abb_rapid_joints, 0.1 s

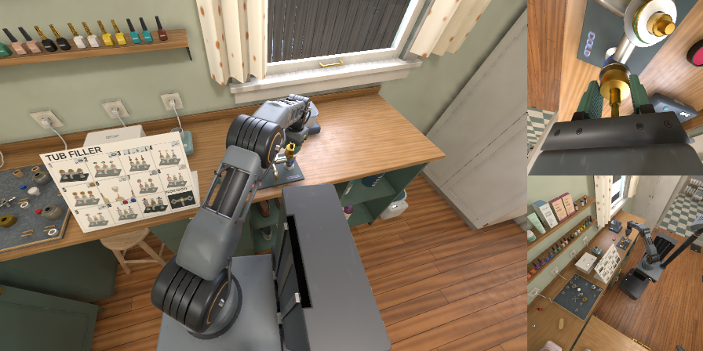R joints 119 55 60 0 65 -166, -234 -519 134, 0 1 -100, 72 -69 0, 44. Torso joints 579. Base. Head -95 52. Camera -67 92 739, -5 -61 -79, -100 9 0
MoveAbsJ [119.5,55.3,59.7,-0.1,65.3,-165.6], vmax, fine, tool0;
g_MoveTo 43.6;
Set_torso [578.6];
Set_base [0.0,0.0,0.0];
Set_head [-94.9,51.9];

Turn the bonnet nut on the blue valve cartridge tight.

MoveAbsJ [119.5,55.4,59.6,-0.1,65.3,-164.5], vmax, fine, tool0;
g_MoveTo 31.7;
Set_base [-0.1,0.0,0.0];
Set_head [-94.8,52.0];
